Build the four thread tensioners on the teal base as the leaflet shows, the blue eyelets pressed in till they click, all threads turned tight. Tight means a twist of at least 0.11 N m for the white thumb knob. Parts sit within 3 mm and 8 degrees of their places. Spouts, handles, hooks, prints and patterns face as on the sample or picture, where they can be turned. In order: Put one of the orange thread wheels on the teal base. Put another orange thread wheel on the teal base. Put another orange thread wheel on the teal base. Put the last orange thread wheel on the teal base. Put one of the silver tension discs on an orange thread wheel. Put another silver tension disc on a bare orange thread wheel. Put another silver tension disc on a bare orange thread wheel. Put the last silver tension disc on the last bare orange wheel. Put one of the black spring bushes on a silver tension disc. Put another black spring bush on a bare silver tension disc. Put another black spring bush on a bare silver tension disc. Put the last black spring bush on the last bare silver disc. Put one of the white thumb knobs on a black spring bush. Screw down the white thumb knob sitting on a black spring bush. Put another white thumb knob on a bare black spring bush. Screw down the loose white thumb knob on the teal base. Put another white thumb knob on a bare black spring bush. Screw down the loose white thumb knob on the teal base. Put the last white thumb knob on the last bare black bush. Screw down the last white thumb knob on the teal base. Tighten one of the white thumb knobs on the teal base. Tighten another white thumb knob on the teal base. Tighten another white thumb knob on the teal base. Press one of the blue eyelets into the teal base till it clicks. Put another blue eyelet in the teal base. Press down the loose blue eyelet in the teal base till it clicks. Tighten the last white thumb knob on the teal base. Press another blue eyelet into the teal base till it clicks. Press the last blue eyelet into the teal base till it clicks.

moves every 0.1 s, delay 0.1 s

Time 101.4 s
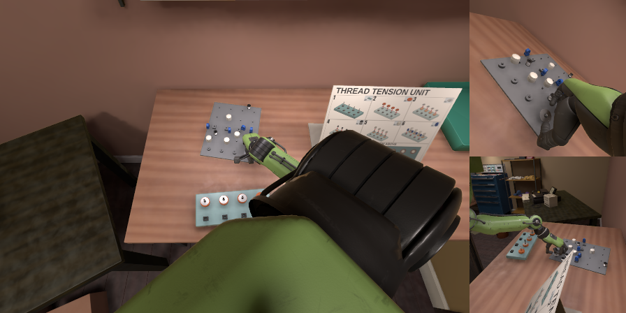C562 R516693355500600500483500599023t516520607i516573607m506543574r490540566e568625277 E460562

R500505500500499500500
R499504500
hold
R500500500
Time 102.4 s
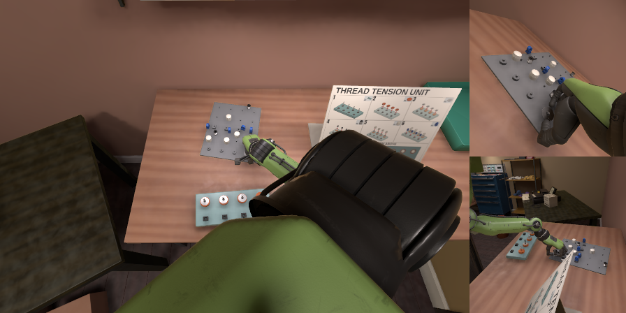C562 R516695355500600500482500598016t517525606i517569607m506543574r490540566e567625277 E460562

Rt500501500i500495500
Rt500501500i500495500
Rt500500501i500499500
Rt500501499i500499499
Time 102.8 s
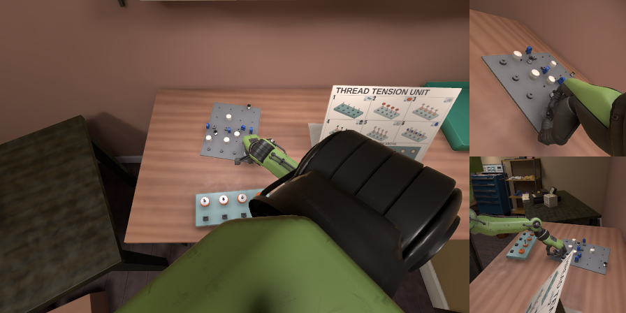C562 R516695355500600500482500598014t517526606i517565608m506543574r490540566e567625277 E460562

Rt500503499i501497499m500500497r500500497
Ri501497499
Rt500503500i500496499m500500497r500500497
Rt500503499m500500497r500500497
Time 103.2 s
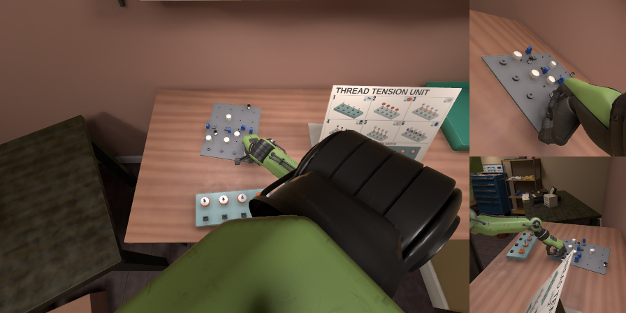C562 R516695355500600500482500598012t517527606i518565607m506543571r490540563e567625277 E460562

Ri500496499m500500497
Rm500500497r500500497
Rm500500497
hold
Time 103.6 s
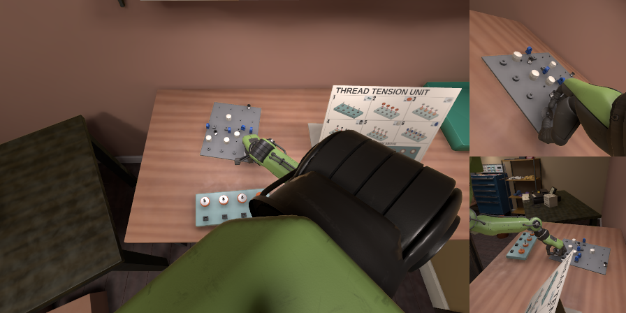C562 R516695355500600500482500598012t517527606i517565608m506543567r490540560e567625277 E460562

R500500500m500501498r500501499
R500495500500501500500
R501488499
R502478492500502500500r500501499
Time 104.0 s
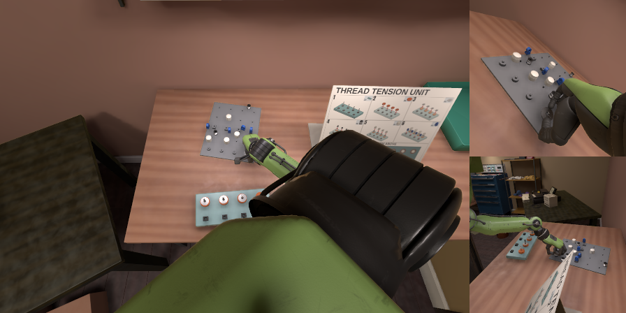C562 R516692355500600500483500599012t517528606i517565608m506544565r490541558e568625277 E460562

R504471483500501500500
R506475471500496500500
R508483461500492500500
R509488456500489500500
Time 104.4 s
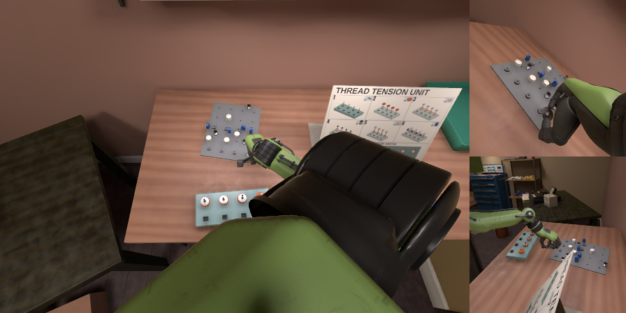C562 R519682343500600500478500598012t517528606i517565608m506544565r490542557e579619272 E460562

R509489456500486500500
R508490456500485500500
R508491457500485500500
R508492459500484500500
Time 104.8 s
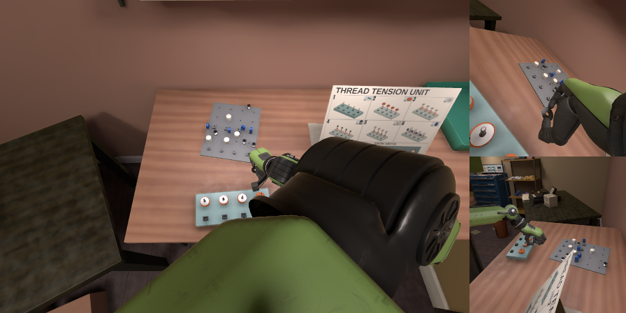C562 R522677325500600500458500591012t517528606i517565608m506544565r490542557e592608263 E460562

R508492462500484500500
R507494467499487500500
R506497474499489500500
R504501482500493500500
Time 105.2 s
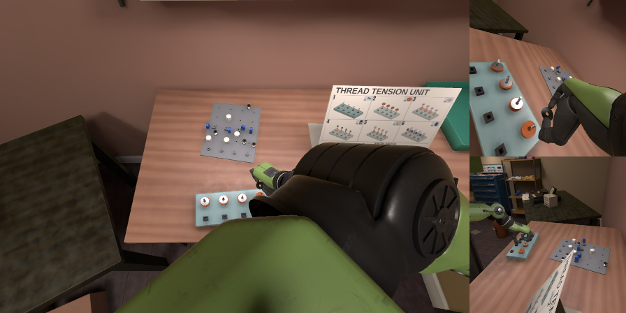C562 R525675311500600500440500580012t517528606i517565608m506544565r490542557e600599259 E460562

R503504490500497500500
R502503495
hold
hold
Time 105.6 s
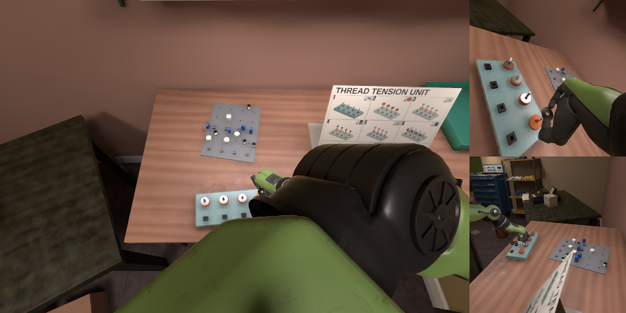C562 R526676308500600500438500578012t517528606i517565608m506544565r490542557e600598256 E460562

R500500500500500500500
hold
R500503500500501500500
R500507500500502500500
R500508501
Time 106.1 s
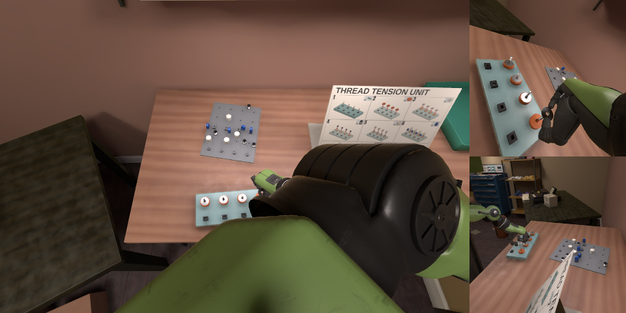C562 R526677308500600500439500579012t517528606i517565608m506544565r490542557e599599255 E460562

R500507501500501500500
R500506500500501500500
R500505500
R500503500
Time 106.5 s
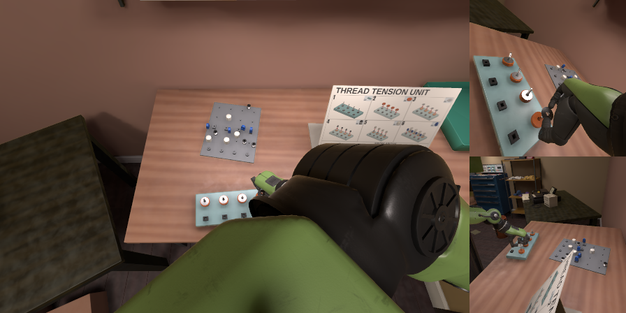C562 R526680309500600500440500580012t517528606i517565608m506544565r490542557e597601253 E460562

R500502500500501500500
hold
R500501500
hold
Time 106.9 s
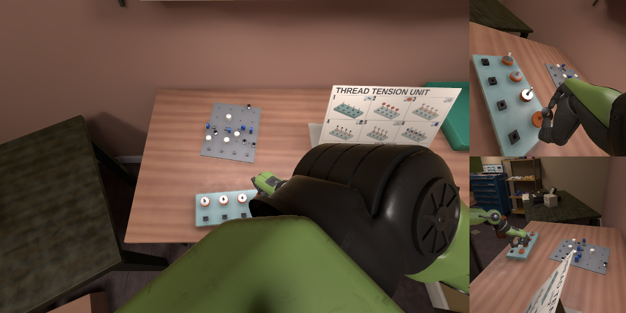C562 R526681309500600500440500580012t517528606i517565608m506544565r490542557e597602253 E460562

hold
R500506500
R500512500500501500500
R499515500500502500500
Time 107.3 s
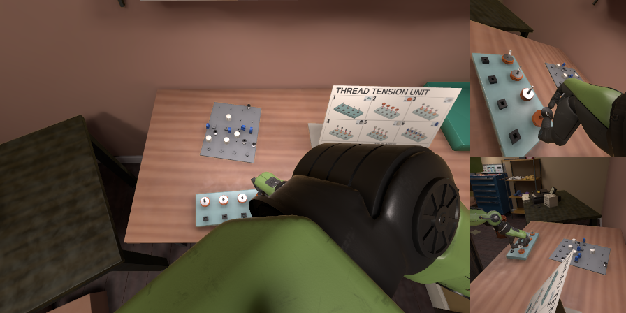C562 R526683309500600500441500581012t518528606i517565608m506544565r490542557e595603251 E460562

R499514500500502500500
R500510500
R500505500
R500502500
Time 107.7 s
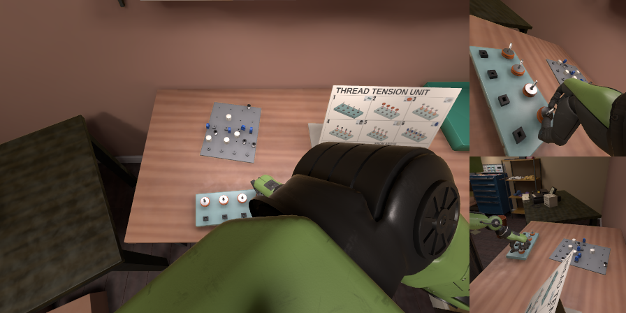C562 R526688309500600500442500582012t518528606i517565608m506544565r490542557e592606249 E460562

hold
hold
Rt500501500i501497499
Rt500501500i500499500
Rt500498500i500502500
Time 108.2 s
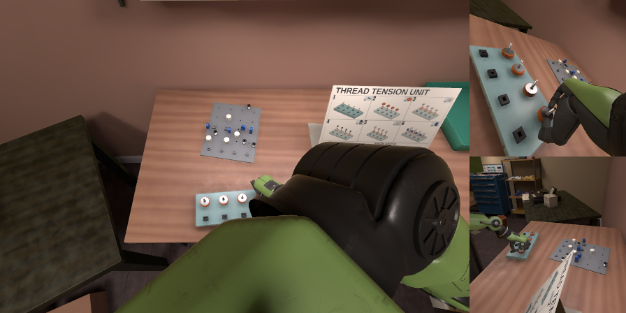C562 R526688309500600500442500582012t518528607i518565608m506544565r490542557e592606249 E460562

Rt500497500i500503500
Rt499495500i499505500
Rt499494500i499507500m500500502r500499502
Rm500499505r500499505
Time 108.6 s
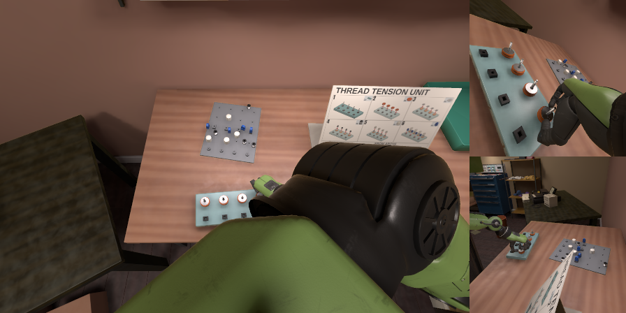C562 R526688309500600500442500582018t517524607i517569608m506544565r490542558e592606249 E460562

Rm500500506r500499506
Rm500500506r500499505
Rm500500504r500499504
hold
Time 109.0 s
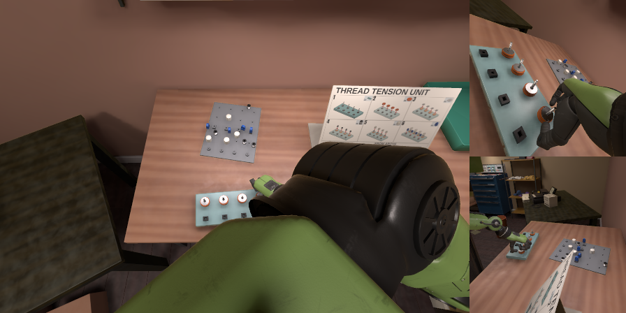C562 R526688309500600500442500582024t517520607i516574608m506544572r490540564e592606249 E460562

Rm500500501
R500494500m500500501
R500483500500498500500
R500477500500497500500
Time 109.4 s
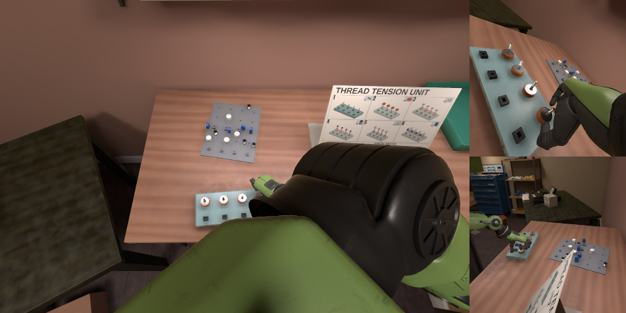C562 R526686309500600500442500582024t517520606i516574608m506544574r490540566e593606249 E460562

R500478499500497500500
R500484500500498500500
hold
hold
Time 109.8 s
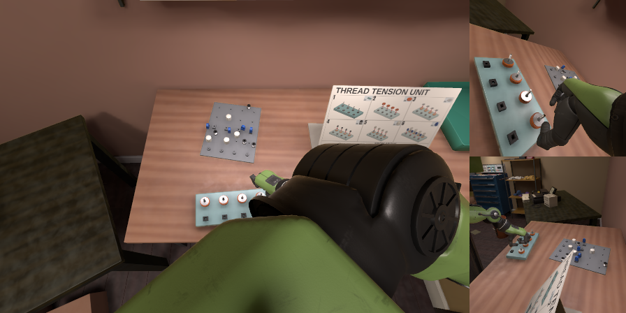C562 R526678309500600500439500579024t517520606i516574608m506544574r490540566e599600255 E460562

hold
Rt500500501i500501502
Rt501495508i499507510
Rt501485516i498519516
Rt500474515i499525513
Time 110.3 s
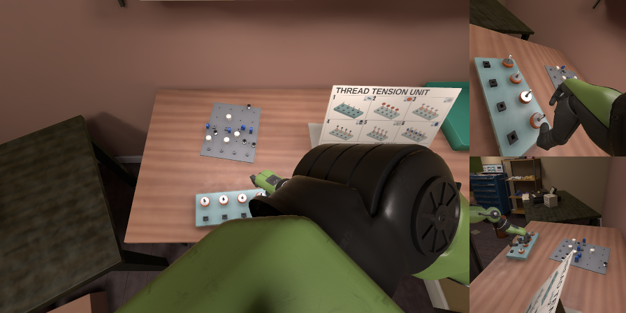C562 R526678309500600500439500579034t518514616i515584619m506544574r490540566e599600255 E460562

Rt499475508i501519505
Ri501511499
Rt498493499
hold
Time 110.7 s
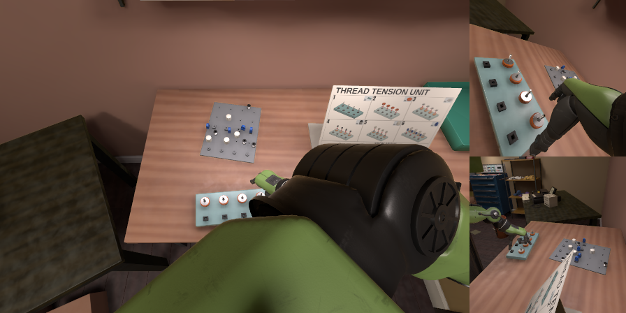C562 R526678309500600500439500579070t515488623i515603625m506544574r490540566e599600255 E460562

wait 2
R499497502t500508501i500491501
R498495506500502500500t500511501i500488501
R497495515500505500500t500513501i500490500
R495496521500508500500t500512500
